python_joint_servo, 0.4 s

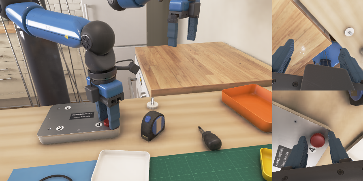R joints -15 31 53 0 -84 106, 593 -78 47, 0 0 -100, 100 -1 0, 43. L joints 3 29 86 0 -115 -3, 589 246 205, 0 0 -100, 0 -100 0, 94. Torso joints 817. Base. Camera 983 -314 371, -67 58 -47, 67 74 -4
right.servo_j([-0.260, 0.543, 0.926, 0.005, -1.468, 1.844])
right.gripper.move(0.043)
left.servo_j([0.059, 0.497, 1.503, 0.000, -2.001, -0.059])
left.gripper.move(0.094)
torso.move(0.817)
base.move(0.000, 0.000, 0.000)

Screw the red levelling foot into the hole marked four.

right.servo_j([-0.260, 0.539, 0.944, 0.005, -1.482, 1.848])
right.gripper.move(0.089)
